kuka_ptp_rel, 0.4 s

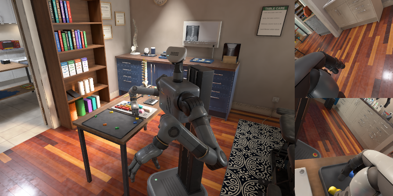R joints -40 36 34 130 93 -99 -80, 234 -394 43, -1 6 -100, 18 98 6, 9, tips 17 28 124, 25 65 125, 6 44 75, -13 40 67. L joints -7 48 37 133 60 -99 11, 422 455 259, 0 0 -100, -100 0 0, 96, tips 17 13 122, 29 -106 123, 6 -107 125, -18 -107 121. Torso joints 588. Base. Camera 586 1006 833, -28 -87 -39, -95 31 -1

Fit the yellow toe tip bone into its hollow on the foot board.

R: PTP_REL {A1 0.01, A2 -0.53, A3 -2.09, A4 -1.38, A5 -1.89, A6 1.29, A7 -1.73}
R: GRIP(9.6)
